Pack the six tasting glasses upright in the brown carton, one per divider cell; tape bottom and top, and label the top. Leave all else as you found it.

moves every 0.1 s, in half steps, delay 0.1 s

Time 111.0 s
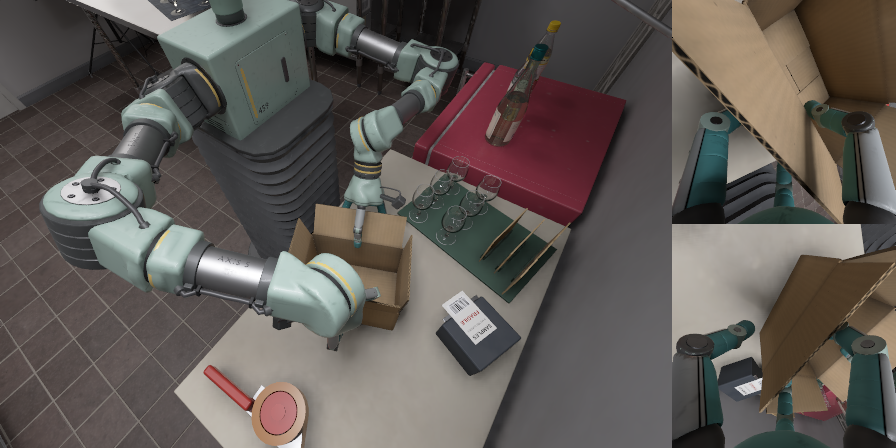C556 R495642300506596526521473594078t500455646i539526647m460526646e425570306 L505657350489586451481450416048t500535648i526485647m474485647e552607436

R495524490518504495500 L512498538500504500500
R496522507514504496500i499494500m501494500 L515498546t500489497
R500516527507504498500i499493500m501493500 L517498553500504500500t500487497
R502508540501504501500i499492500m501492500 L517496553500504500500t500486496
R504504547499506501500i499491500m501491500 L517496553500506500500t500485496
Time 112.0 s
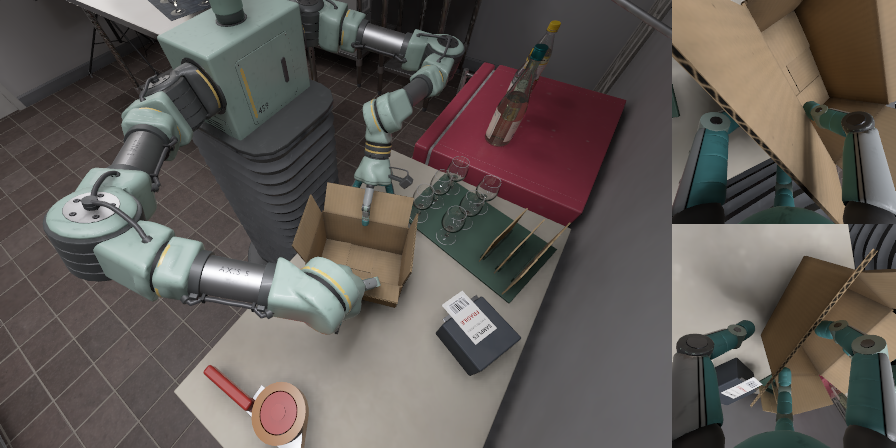C556 R496645310510593536525462589076t500455646i540524646m460524647e422575304 L510657365486586452476450417046t500532647i526485647m474485647e558607451

R499498513 Lt500487495
R501478514492502503500i499491500m501492500 L501484517
R505448524482500505500e513450515 L497464516
R507424531476500505500i499493500 L502438531
R506416532478500507500i498496500m501495499 L508418551t500493498
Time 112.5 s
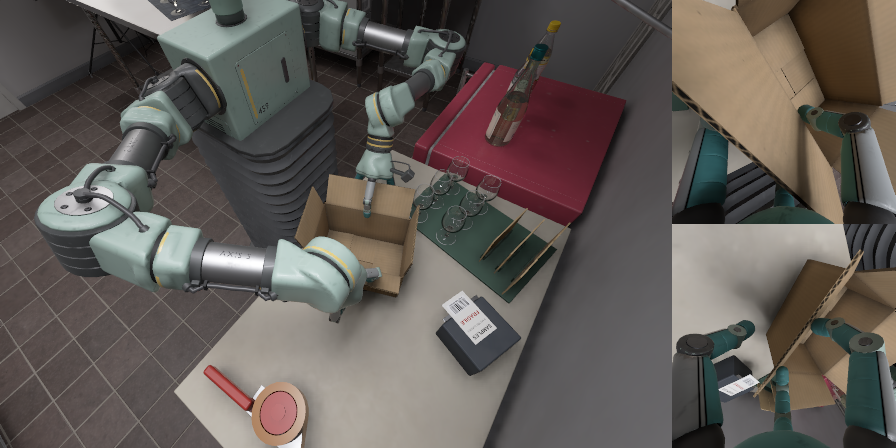C556 R497641314509594532526467591073t500455646i540518647m460519647e422572305 L511654368486587452476450417041t500524645i526485647m474485647e560606454

R500420530485500505500i499498500 L516406569t500497499
R494428524489500503500i500504500m500503500 L519400577499502499500t500505502
R485446532493500499500i501506500m499507500 L521406557503502497500t500509503
R477468544494500497500i501506500 L522414523507500495500t500509503
R469486555496500496500i501504500 L521436468514500494500t500506502
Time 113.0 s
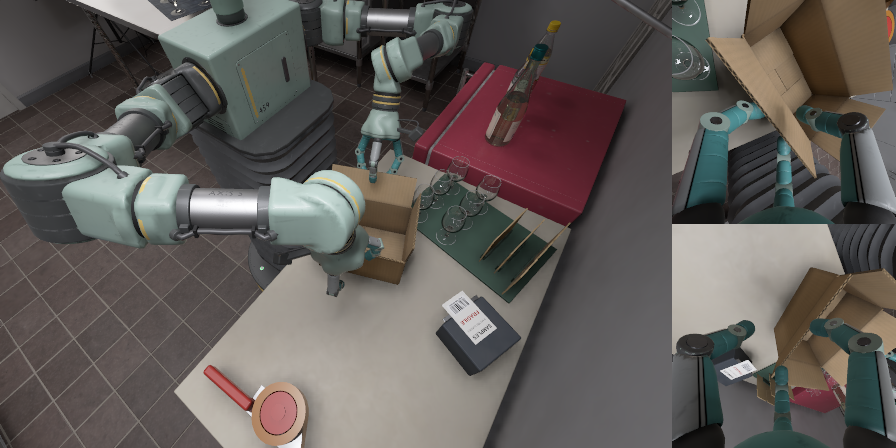C556 R496627320507597522527477593073t500455646i539520647m461520647e422560308 L515635381487587452475450417042t500526645i526485647m474484647e563594465

R466496561496500496500 L519460420517498491500
R465500563496500496500i500501500m500501500 L516478387521500489500
R465502563496500496500 L516486375519498488500
R464500564496502496500 L516488372519498488500
R464500567497502494500e482494502 L515490373519498488500
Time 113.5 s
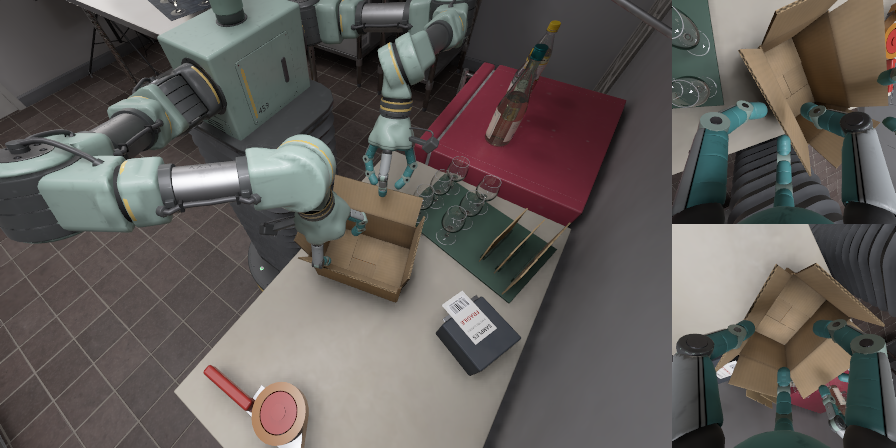C556 R490627332510598519527479594075t500455646i539522647m461523646e415559308 L519629362493593464473463411045t500530647i526485647m474484647e558582448

R465498568497500494500 L516490375519498488500
R466500567497500494500 L515488376519498488500m500501500
R474500552 L514490404515498489500
R485498532 L507492444
hold
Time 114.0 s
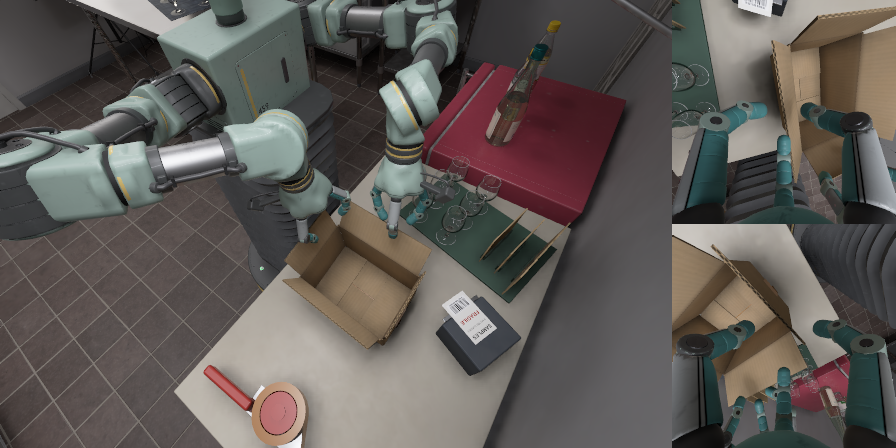C556 R483627344514598516527481594075t500455646i539522647m461523646e411557309 L522627338500598478472479406045t500530647i526485647m474485647e541574421

L503496500
R500498506
hold
hold
hold
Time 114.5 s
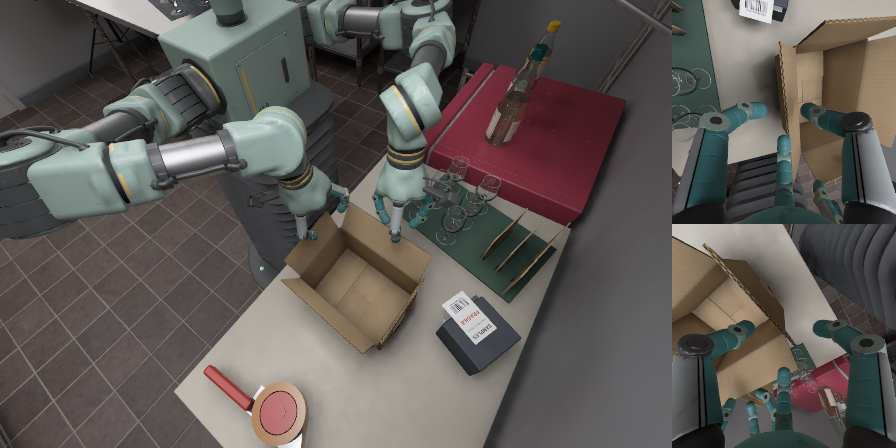C556 R483627345514598516527481594075t500455646i539522647m461523646e411557309 L523627337501598478472479406045t500530647i526485647m474485647e538573419

L497498500
R499498501
L499498501
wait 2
L503506508
L509514517
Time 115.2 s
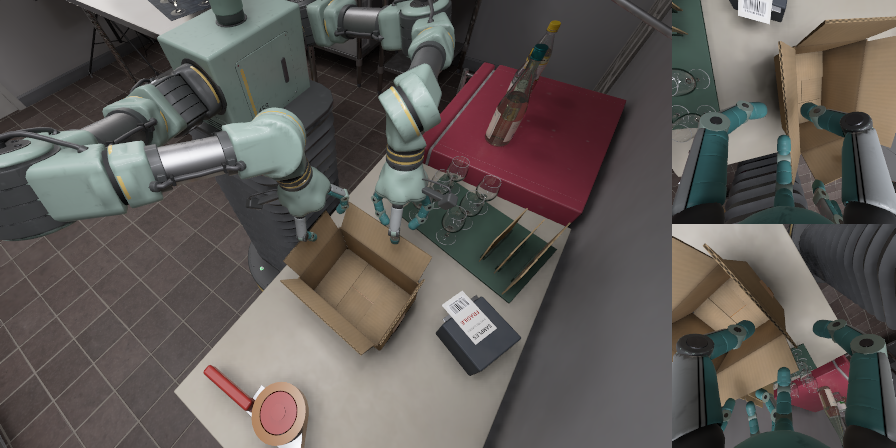C556 R483627344514598516527481594075t500455646i539522647m461523646e411557309 L523627336501598478472479406045t500530647i526485647m474485647e538573418

L517522523
L521526527
L523528529
L521528530
L518526527
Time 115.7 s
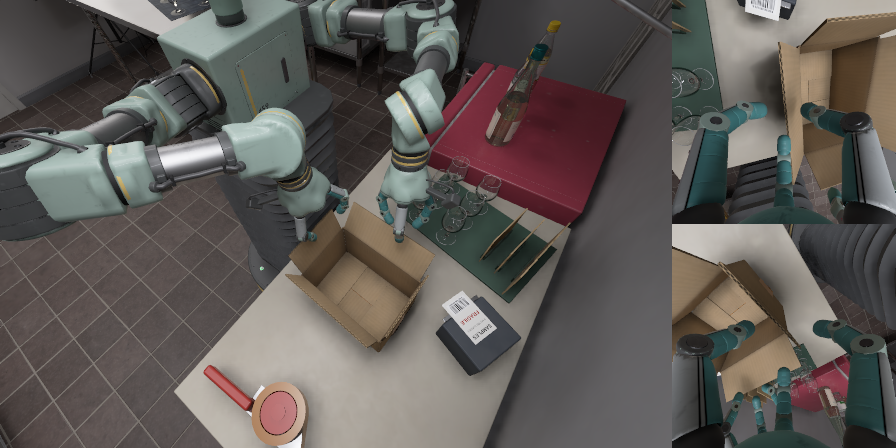C556 R483627344514598516527481594075t500455646i539522647m461523646e411557309 L526632340501598478472479406045t500530647i526485647m474485647e541576422

L517524526
L515520522
R499498504 L514518521499502501500
L506510517492510506500
L501506514484520512500
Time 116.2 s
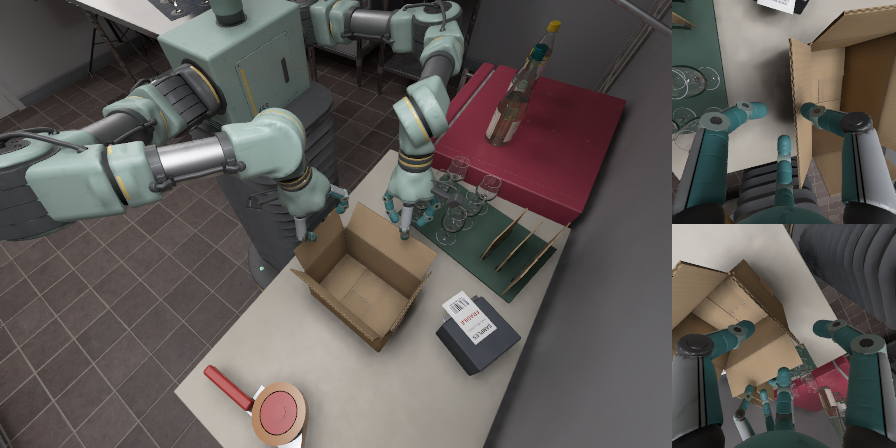C556 R483627344514598516527481594075t500455646i539522647m461523646e411557309 L530637344501597478472479406045t500530647i526485647m473485647e546579426

L495502514477528517500
L495502514475530518500
L494500513474530520500
L493500510474532520500
L492500512474532520500
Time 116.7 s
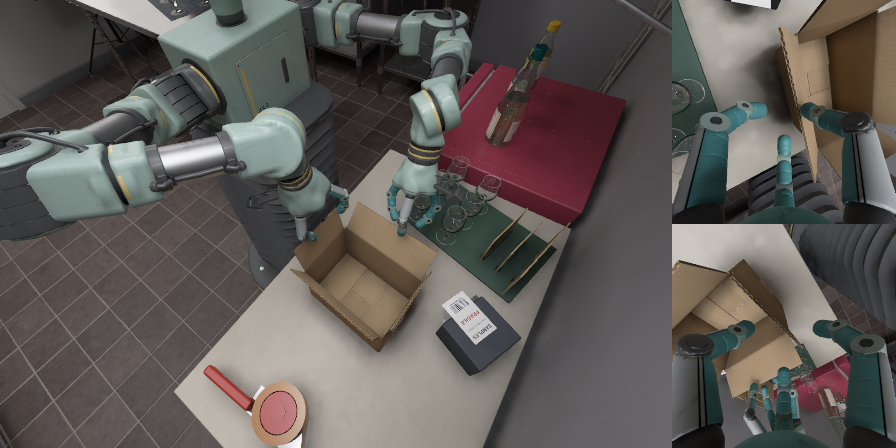C556 R483627344514598516527481594075t500455646i539522647m461523646e411557309 L529638346486593465459463417045t500530647i526485647m473485647e553587435

L492500512474532520500
L492500512474532520500
L493502510475530518500
L496500507482520514500
hold
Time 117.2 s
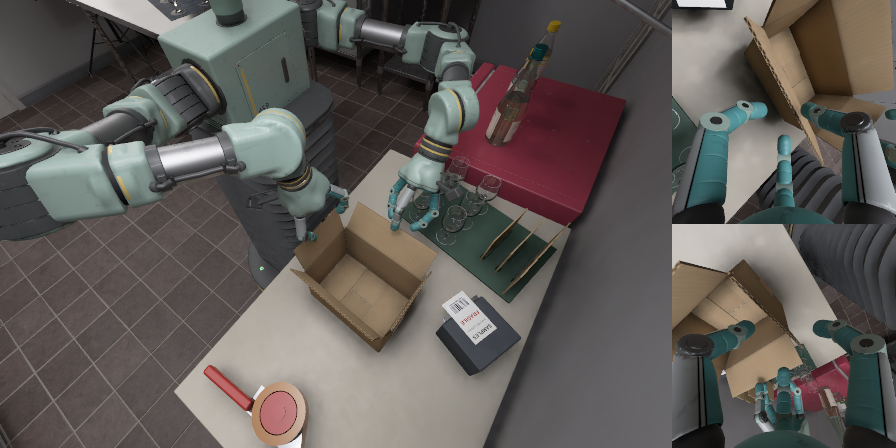C556 R483627344514598516527481594075t500455646i539522647m461523646e410557308 L527639347464582455449443436045t500530647i526485647m473485647e557598444

hold
hold
L499498504
hold
hold
hold
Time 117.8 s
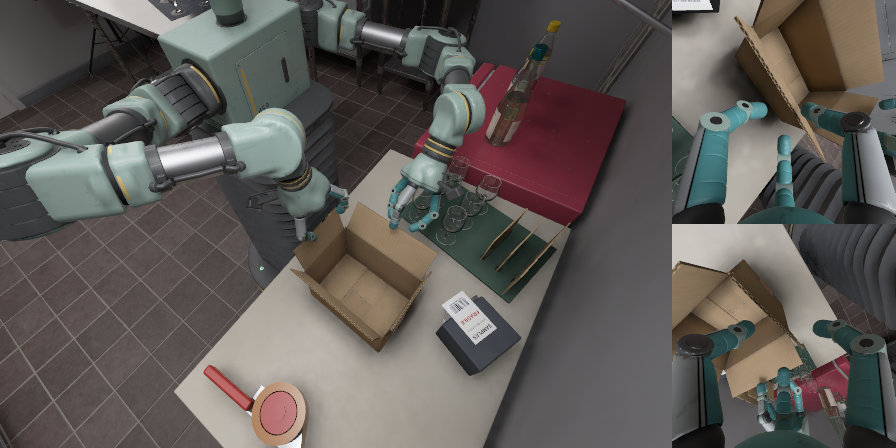C556 R483627344514598516527481594075t500455646i539522647m461523646e410557308 L527639348459579454448438441045t500530647i526485647m473485647e557601445

L500498506500502500500
hold
hold
hold
L491502498501500499500t500496500i496502500m504502500
L487508491503500497500t500495500i496503500m505502500
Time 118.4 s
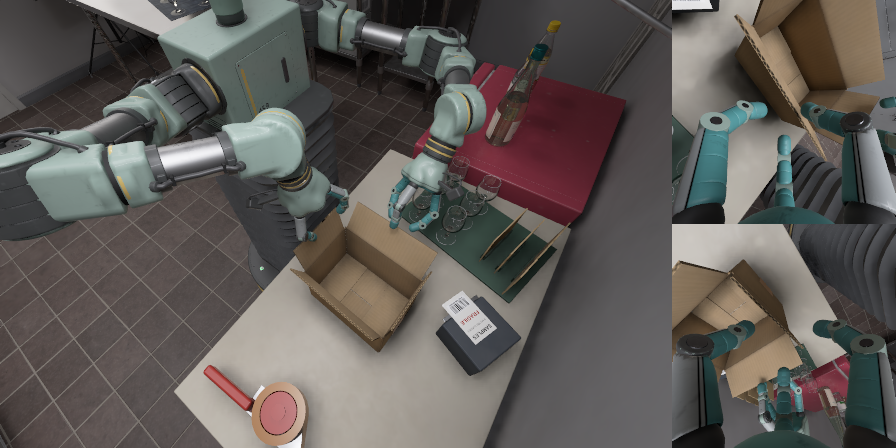C556 R483627344514598516527481594075t500455646i539522647m461523646e410557308 L527639348459579454447438441045t500530647i526485647m474485647e557601445

L481512485504500496500t500495500i496503500m505502500
L481514483504500496500t500495500i496503500m505503500
L481514483504498496500t500495500i495502500m505503500
L481514483t500495500i495502500m505503500
L485510489503500497500t500495500i495502500m505503500
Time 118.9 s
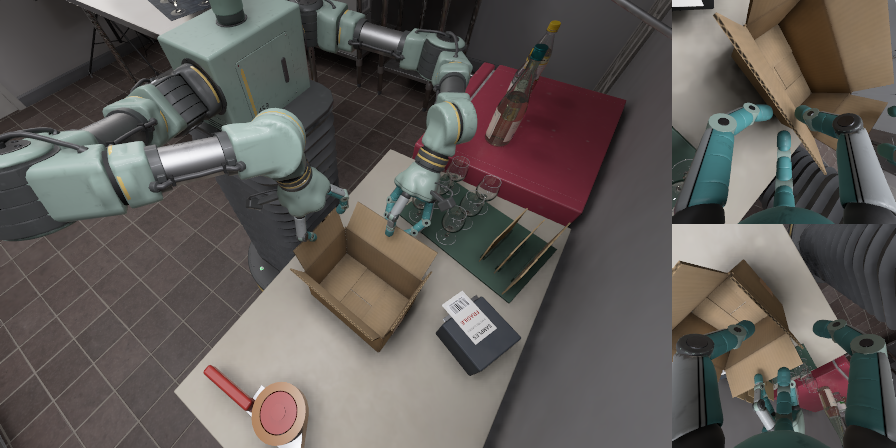C556 R483627344514598516527481594075t500455646i539522647m461523646e410557308 L523642344461581456446442439029t500522647i520489647m481489647e555601441

L493504496501500499500t500495500i495503500m505503500
Lt500495500i496503500m505503500
Lt500495500i495503500m505503500
Lt500495500i495503500m505503500
Lt500495500i495503500m505503500
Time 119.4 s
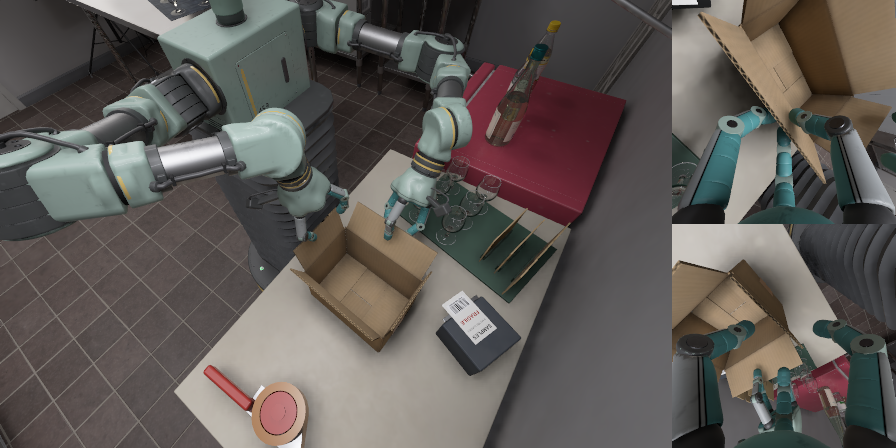C556 R483627344514598516527481594075t500455646i539522647m461523646e411557309 L522644343462582457446443439014t500515647i513492647m488493647e554601438

Lt500500499i495503500m505503500
Lt500502500i495503500m505503500
L499498504i495503499m506503499
Lt500499500m502501499
Lt500492496i491505494m510506493
Lt500485492i482510487m518510486
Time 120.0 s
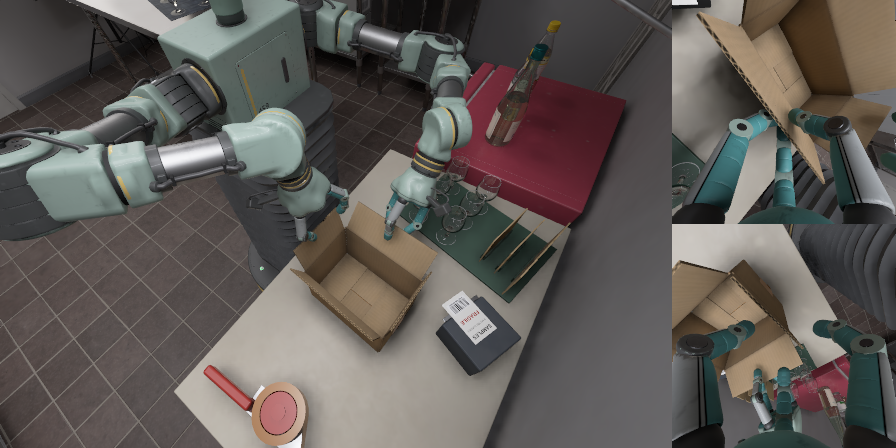C556 R483627344514598516527481594075t500455646i539522647m461523646e411557309 L522644343462582457446443439004t500515647i507496647m494496648e554601438

Lt500481489i477513481m524514481
Li478512483m523513482
hold
hold
L500496503
hold
L499494501
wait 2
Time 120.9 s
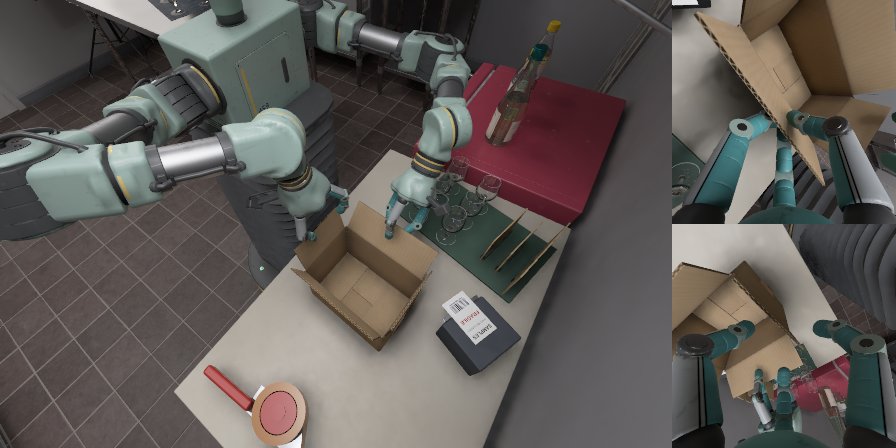C556 R483627344514598516527481594075t500455646i539522647m461523646e411557309 L522643343462582457446443439000t500511645i506497645m495497646e554601438

hold
L499494504
L499490507
L495490517500494500500
L490492532500488500500
L484496548500482500500
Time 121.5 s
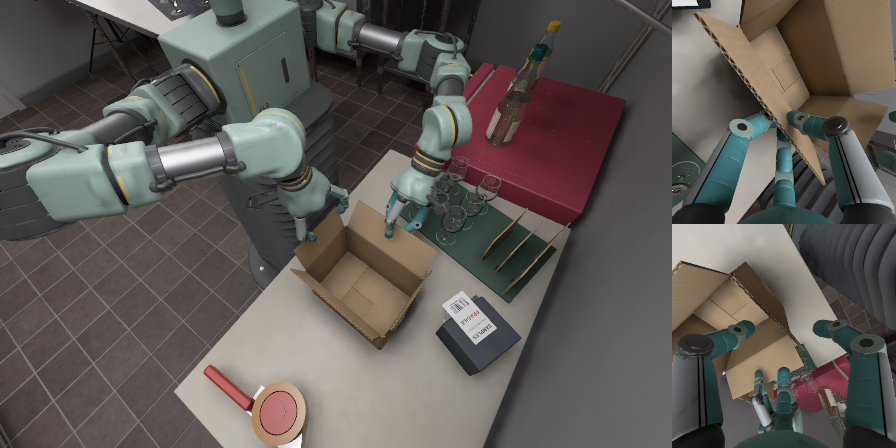C556 R483627344514598516527480594075t500455646i539522647m461523646e411557309 L522642343462582457446443438000t500511645i506497645m495497646e554600439

L480496560499478501500e521518554
L477496571499474501500
L474496574500470500500
L471498576500468500500
L470498575500468500500
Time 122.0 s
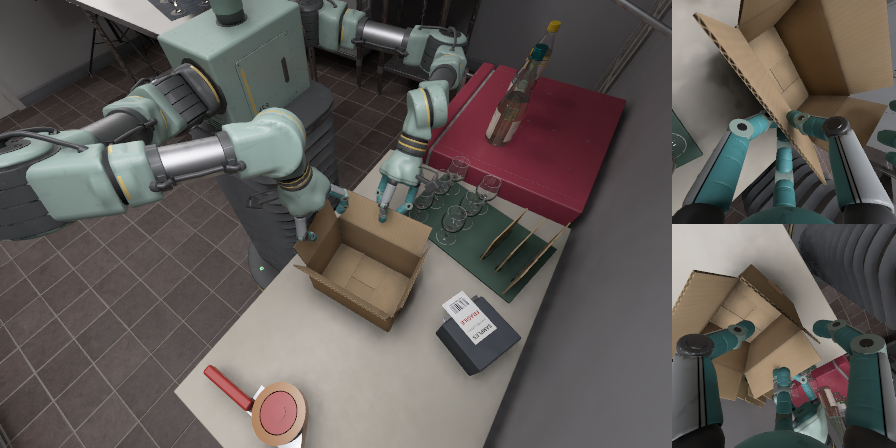C556 R483627344514598516527481594075t500455646i539522647m461523646e411557308 L518642355470582451457442430000t500511645i506497645m495497646e559602450

L471498571500470500500
L473496565501472501500
L477498555501476501500
L481498545501482501500
L487502529500488500500
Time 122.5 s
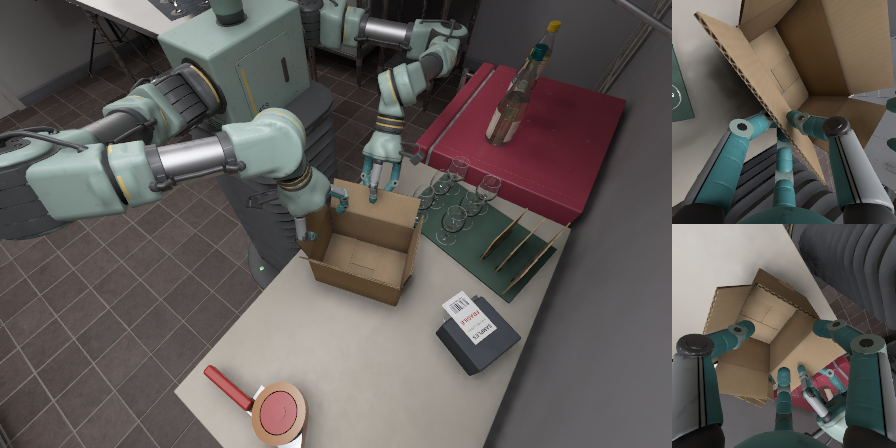C556 R483627344514598516527481594075t500455646i539522647m461523646e411557308 L513642368481582446473443423000t500511645i506497645m495497646e561603459

L494504516
L496504507
hold
hold
hold
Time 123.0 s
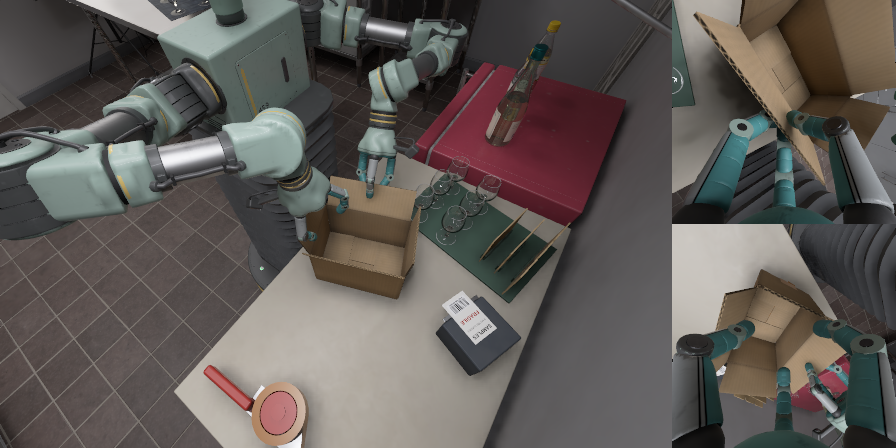C556 R483627344514598516527481594075t500455646i539522647m461523646e411557308 L512643372484582445477443421000t500511645i506497645m495497646e562603461

hold
hold
L499498501
hold
L499500501
hold
L499498501
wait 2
Lt500491496i488506493m512507493
Lt500499500i499500500m501500500
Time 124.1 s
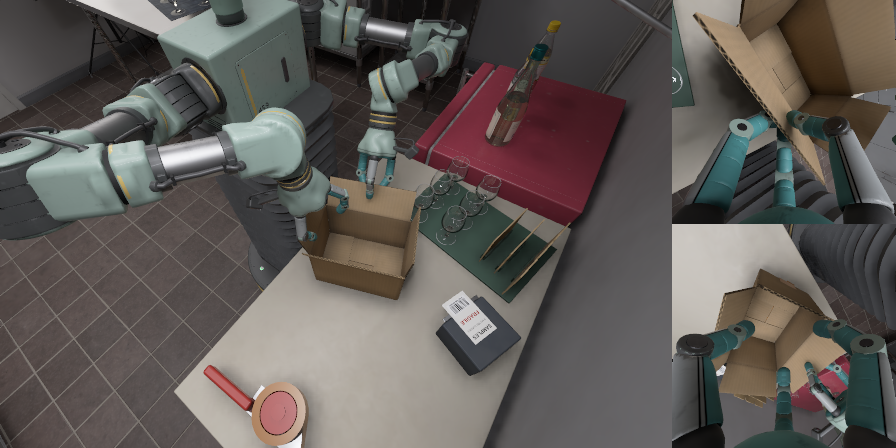C556 R483627344514598516527481594075t500455646i539522647m461523646e411557308 L512643372484582445477443421000t500511645i506497645m495497646e562604461

Lt500501500i501499500m499499500
Lt500502499i502499499m498499499
Lt500504499i503499499m497499499
Lt500508500i509495500m490495500
Lt500517501i516491501m482490501
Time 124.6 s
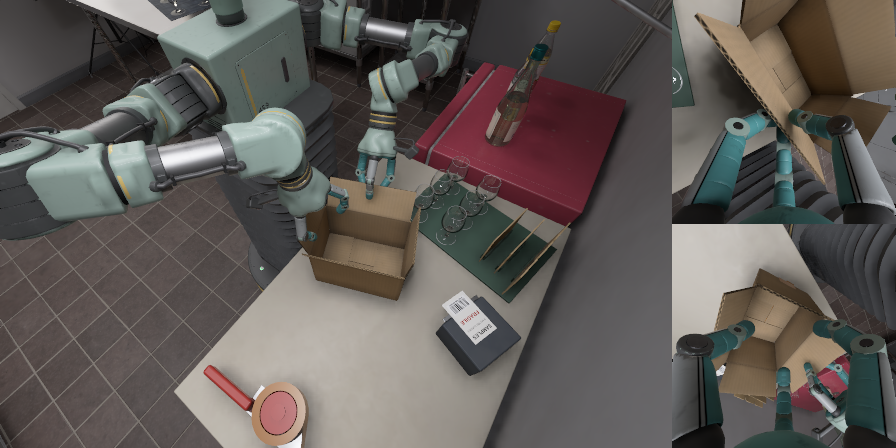C556 R483627344514598516527481594075t500455646i539522647m461523646e411557308 L512643372484582445477443421007t500515645i509495645m492495646e562604461

Li516491501m483490501
Lt500508500
Lt500502500
Li503498500
hold
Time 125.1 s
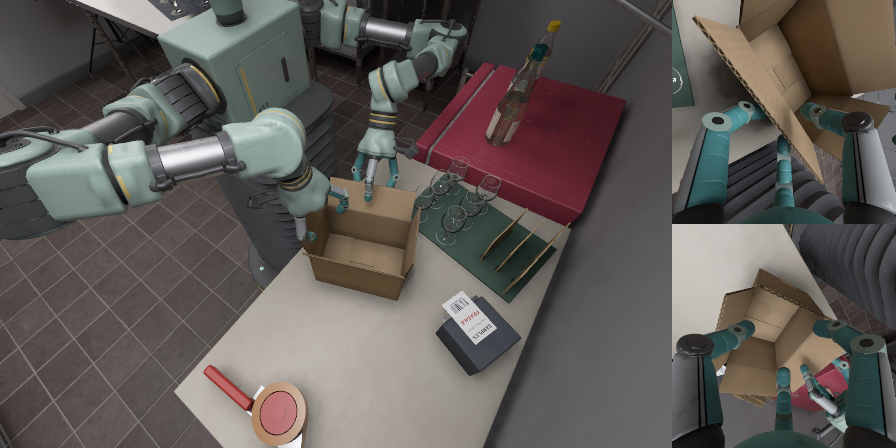C556 R483627344514598516527481594075t500455646i539522647m461523646e411557308 L512643372484582445477443421044t500530646i526485647m474485647e562604461

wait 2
L500490508
L504474520
L507460531
L509452538
L510442531
L515430513
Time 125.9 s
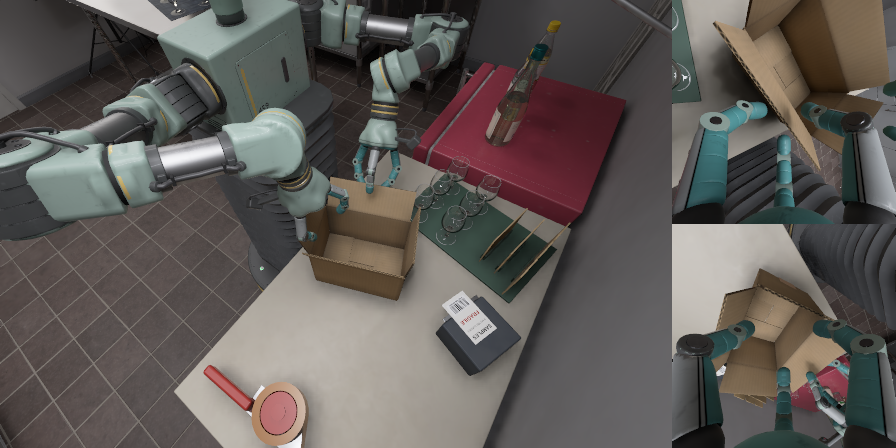C556 R483627344514598516527481594075t500455646i539522647m461523646e411557308 L513638375484582445477443421045t500530646i527485647m474485647e563600464

L519430482504500498500
L523442442511498494500
L522462407519498491500
L521482387528498487500
L521498379530498484500
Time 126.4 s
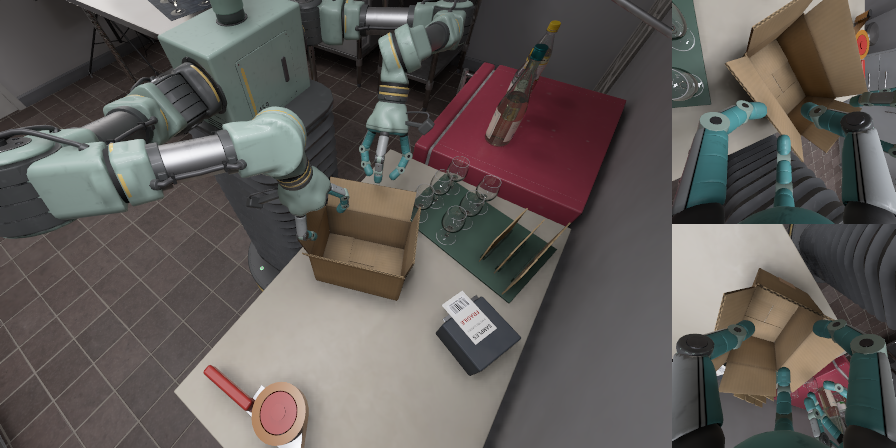C556 R483627345514598516527481594075t500455646i539522647m461523646e411557308 L517627370486585449476447419045t500530646i527485647m474485647e562589458

L521504379532498483500
L521506381532496483500
L521506384532496483500
L518506403528498484500
L511502440
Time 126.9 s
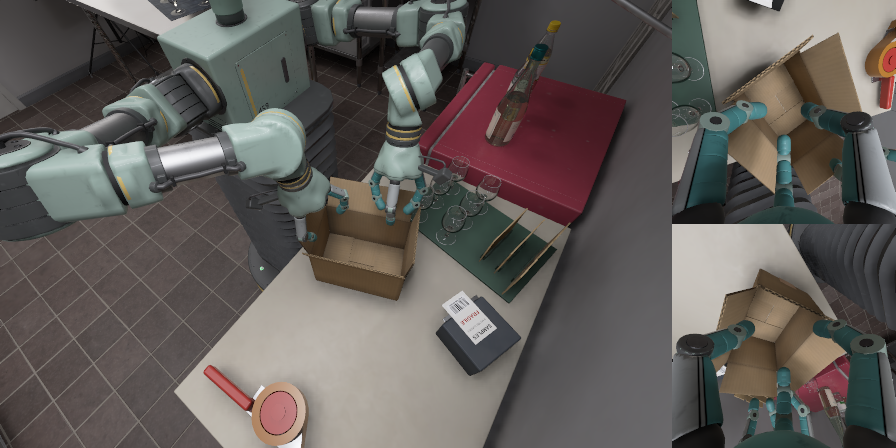C556 R483627344514598516527481594075t500455646i539522647m461523646e411557308 L522628344497596471473471408045t500530646i527485647m474485647e547577428

hold
L504496498500498497500
L502496504
hold
R500500503 L497500503
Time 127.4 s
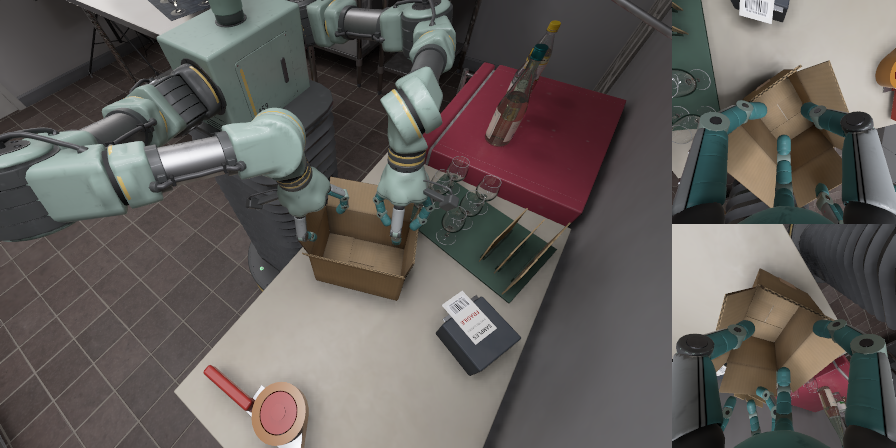C556 R483627344514598516527481594075t500455646i539522647m461523646e411557309 L524628337501597478472479406045t500530646i527485647m474485647e539574419

R509518505 L496514507
R519538512 L495530512
R523552513 L496546513
R520556510 L499552510
R503552508 L513548504
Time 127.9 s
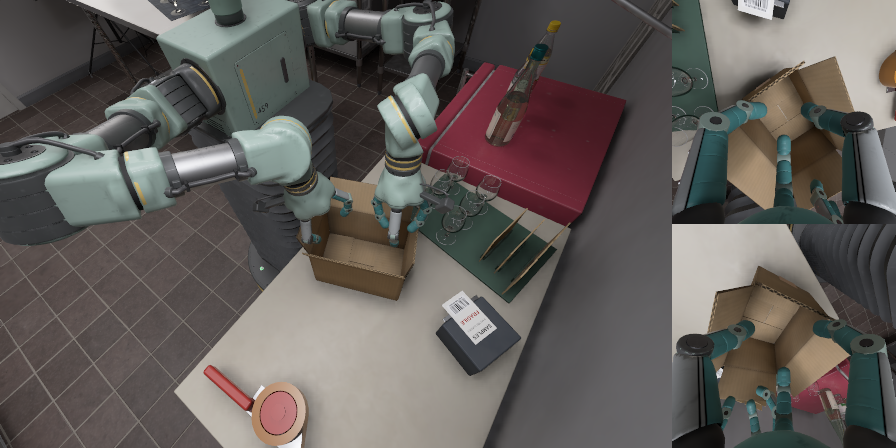C556 R485632345514598516527481594075t500455646i539522647m461523646e415559308 L523633337502597478472479406045t500530646i527485647m474485647e540577419

R485546508 L527540497
R474536508499500499500 L534532496
R474528508 L535526494
R474522508i501500500 L537524495
R474520508 L539524495i503499501
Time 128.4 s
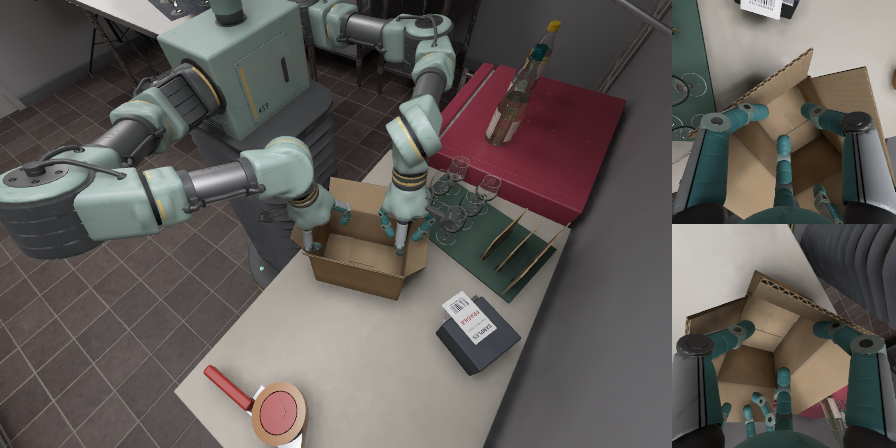C556 R483642346514598516527481594074t500455646i538523646m461523646e416564306 L527641337502597478472479406043t500530646i524485646m474485647e541583419

R479516508i502499500 L531520498i504499501
R487506505i505499501e499500501 L517508499
R504478501i507499501 L493478505i507498502
R521444498i508499501 L476446508i508498503
R524416497i509499501 L474416508i509498503
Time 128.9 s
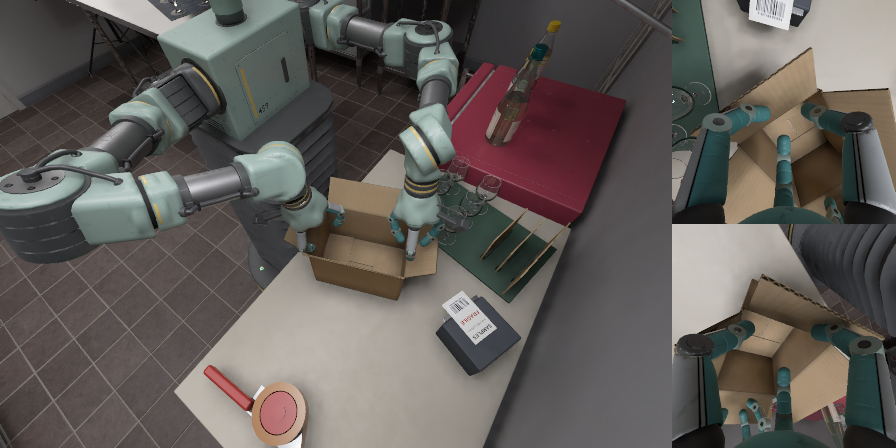C556 R480644347514598516527481594072t500455646i535523646m461523646e414565306 L532644336502597478472479406042t500530646i522486645m474485647e541585419

R516400501i507500501 L481400509i507498502
R504404504 L492404506
R497418506i499501500 L499418504i501500500
R495446506i497500499 L503446503i497501499
Ri496500499 Li496501498
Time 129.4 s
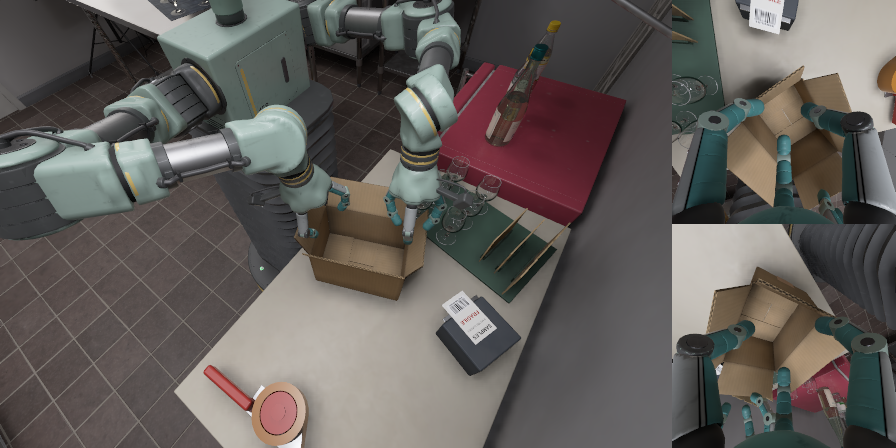C556 R483627347514598516527481595077t500455646i543522647m461523646e412557309 L529627336502597477472479406048t500530646i531484648m474485647e539573420

hold
hold
R500496503 L499496504i499500500
hold
hold
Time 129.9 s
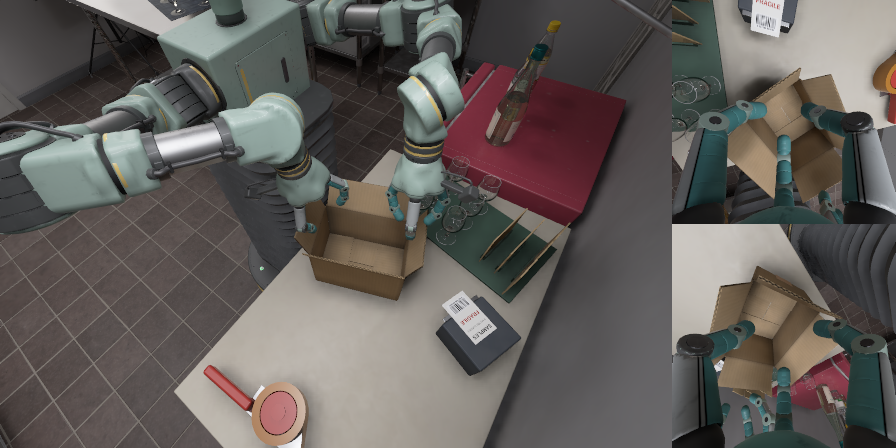C556 R483623346514598516527481595075t500455646i540523646m461523646e411555309 L529623336502597478472479406045t500530646i527485646m474485647e538571420

hold
R500496506 L500496506
hold
hold
hold
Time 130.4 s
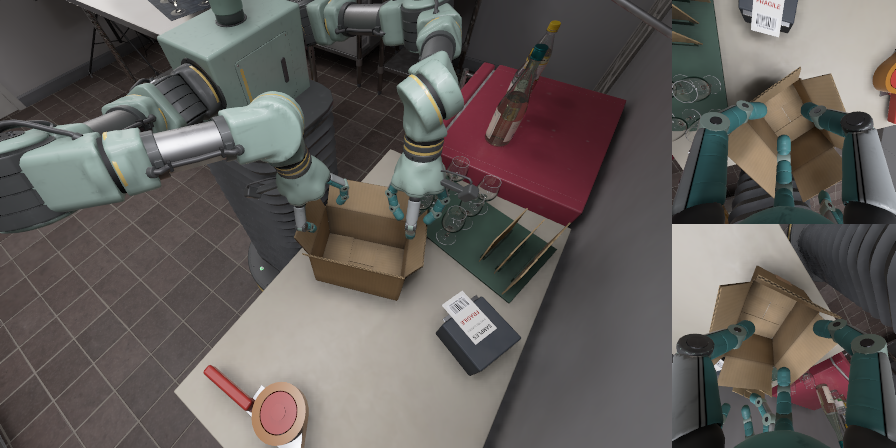C556 R483623347514598516527481595075t500455646i540523646m461523646e411555310 L529623336502597478472479406045t500530646i527485647m474485647e538571420

hold
B500500498
B500501491
B499502481
B499503470
B499503460
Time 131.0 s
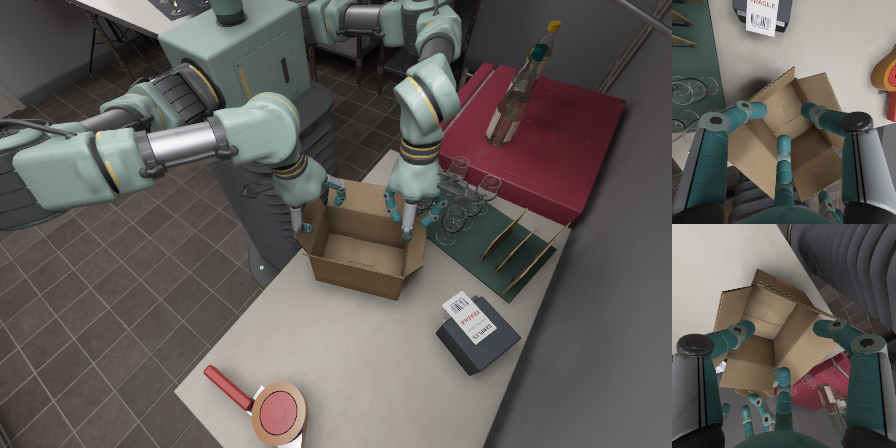C556 R481623346514598515529481594075t500455646i540523646m461523646e408555311 L527623334501597477470479407045t500530646i527485647m474485647e538571417

B498504450
B498505442
B498506434
B498507428
B498507424
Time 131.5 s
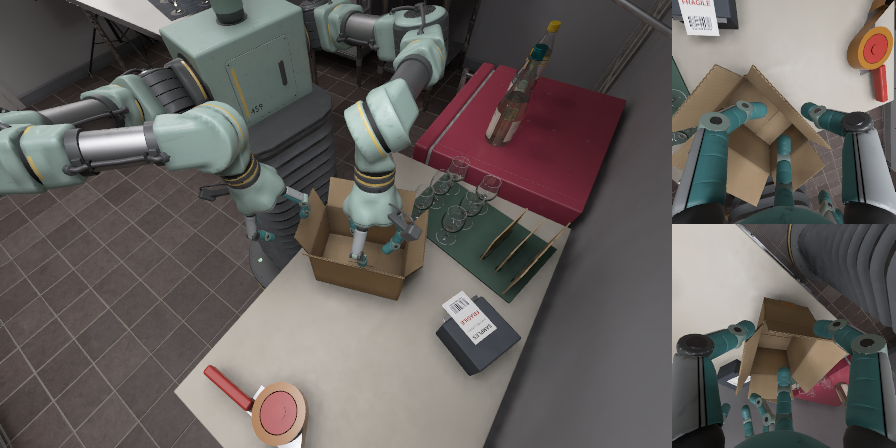C556 R462623341517598512547481586075t500455646i540523646m461523646e384555320 L505623321497597478453479415045t500530646i527485647m474485647e532571400

B498507421
B497507420
B497507419
B498507421
B498507424
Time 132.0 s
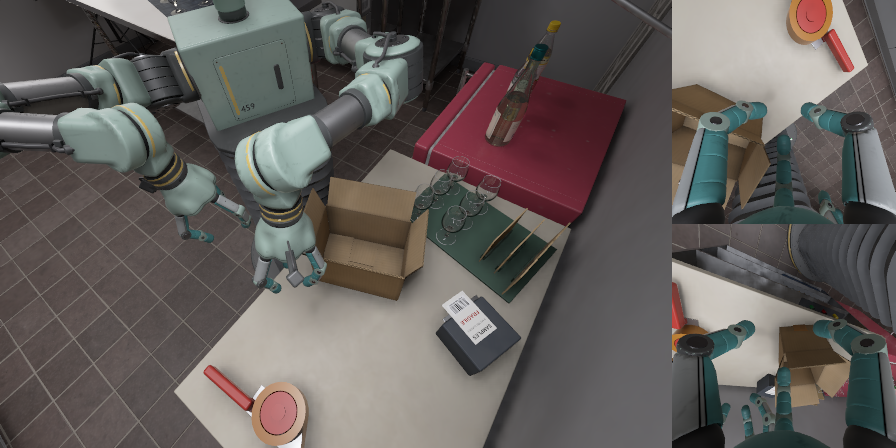C556 R433623340520598507570481569075t500455646i540523646m461523646e352555343 L468623309490597480430479432045t500530646i527485647m474485647e517571377

B498507429
B498506434
B498505441
B498504450
B498504459
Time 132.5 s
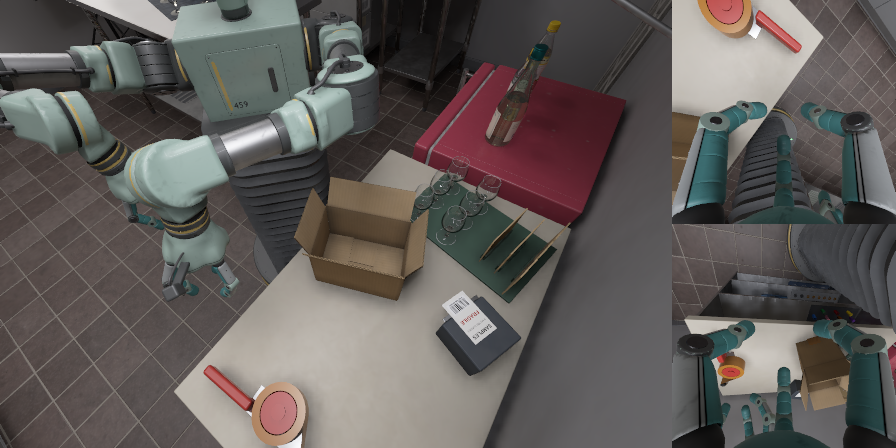C556 R408623347521598502585481549075t500455646i540523646m461523646e331555370 L434623307486597483415479452045t500530646i527485647m474485647e499571361

B499503469
B500502480
B500500491
hold
hold
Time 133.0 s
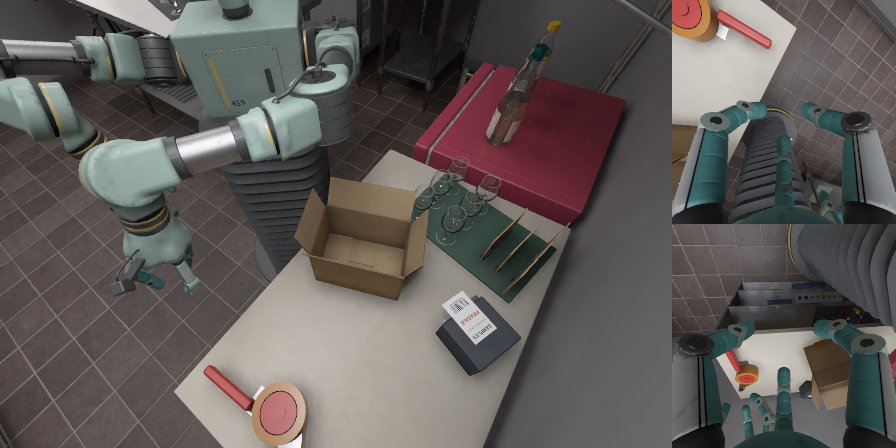C556 R399623351521598499590481540075t500455646i540523646m461523646e324555382 L421623309484597484410479461045t500530646i527485647m474485647e490571355

hold
hold
hold
hold
hold
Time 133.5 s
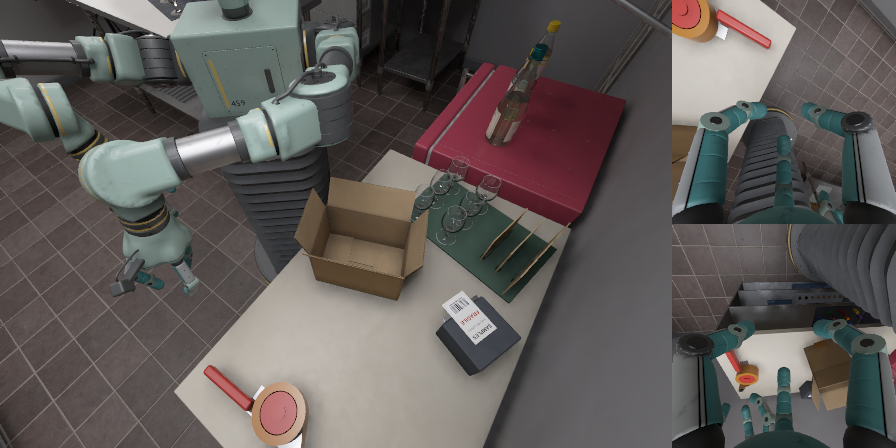C556 R399623351521598499590481540075t500455646i540523646m461523646e324555382 L421623309484597484410479461045t500530646i527485647m474485647e490571356

L554498527501488501500t500504500i503498500m497498500
L604498551503476500500
L649496571504466501500t500503500
L661496578507464501500
L663496580507462501500
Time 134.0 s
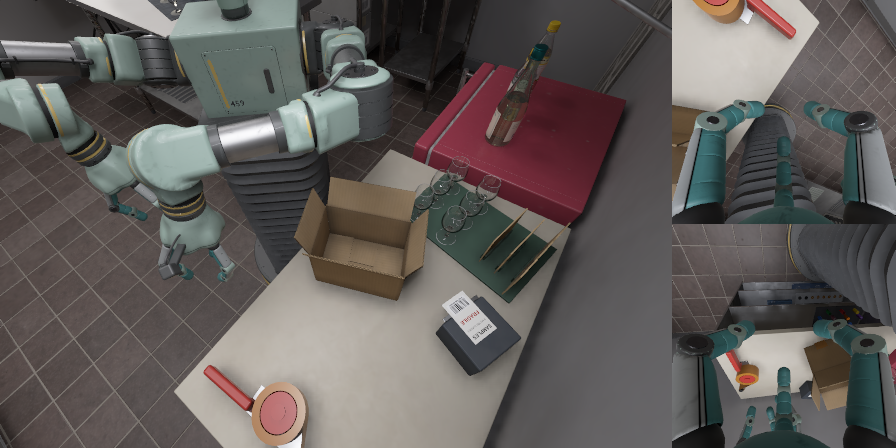C556 R399623351521598499589481540075t500455646i540523646m461523646e324555382 L437623316486598483416479449052t500534647i529483647m471483647e506570356

L658498579508462500500
L658498579508460500500
L658498579508460500500
L660498577507460498500
L660498577507460498500
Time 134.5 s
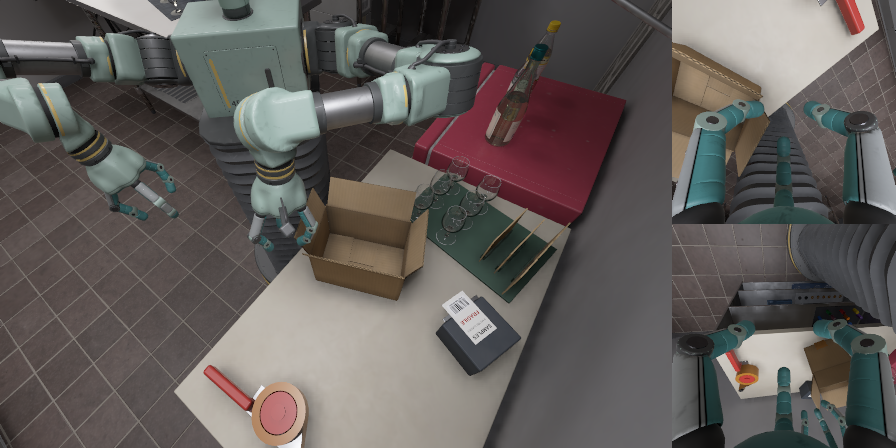C556 R399623351521598499589481540075t500455646i540523646m461523646e324555382 L470623332490598485434482427052t500534647i529483647m471483647e538570367

L661498578508460500500
L658498579508460500500
L658498579508460500500
L657498577507460498500
L658498576506460500500
